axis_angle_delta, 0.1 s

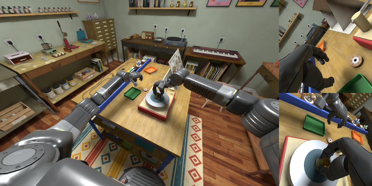R 539 71 134, 0 0 -100, 59 81 0, 20, tips 16 31 123, 24 64 125, 6 68 125, -10 40 59, -21 40 54. L 695 275 87, 41 3 -91, -84 41 -36, 43, tips 15 -18 124, 24 -76 126, 6 -76 125, -10 -40 66, -21 -40 59. Base. Camera 59 31 578, 69 25 -68, 34 -94 0

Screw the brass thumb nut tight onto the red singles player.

right position: 0.0 -0.1 -0.1; rotation: 0.00 0.00 -1.00 22.0; gripper: 0.5; thumb: 0.0 1.0 -0.3; index: -0.1 -0.5 -0.1; middle: 0.0 -0.7 -0.2; ring: 0.0 0.1 -0.2; little: 0.0 0.0 -0.1
left position: 0.0 0.0 0.0; gripper: 4.3; thumb: 0.0 0.0 0.0; middle: 0.0 0.0 0.0; ring: 0.0 0.0 0.0; little: 0.0 0.0 -0.1
base: 0.0 0.0 0.0
